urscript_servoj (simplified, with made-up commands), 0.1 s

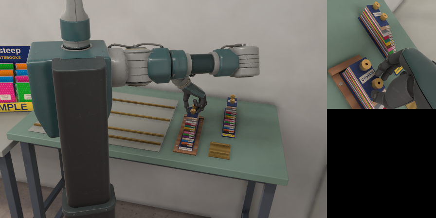R joints 73 93 -97 125 -134 92 -51, 333 -464 83, -1 0 -100, 0 -100 0, 26, tips 15 26 125, 24 67 125, 7 67 126, -10 40 66, -22 39 60. Torso joints 743. Base. Camera -854 7 768, 84 -24 -48, -25 -97 4
servoj([1.2694, 1.6271, -1.6978, 2.1754, -2.3305, 1.6107, -0.8951])
rq_move(187)
set_thumb([0.015, 0.026, 0.125])
set_index([0.024, 0.067, 0.125])
set_middle([0.007, 0.067, 0.126])
set_ring([-0.010, 0.040, 0.066])
set_little([-0.022, 0.039, 0.060])
set_torso([0.743])
set_base([0.000, 0.000, 0.0000])

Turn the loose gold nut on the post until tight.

servoj([1.2120, 1.7469, -1.7031, 2.2457, -2.5010, 1.3496, -1.1792])
rq_move(186)
set_thumb([0.014, 0.026, 0.125])
set_ring([-0.010, 0.040, 0.065])
set_little([-0.021, 0.039, 0.059])
set_base([0.000, 0.000, 0.0002])
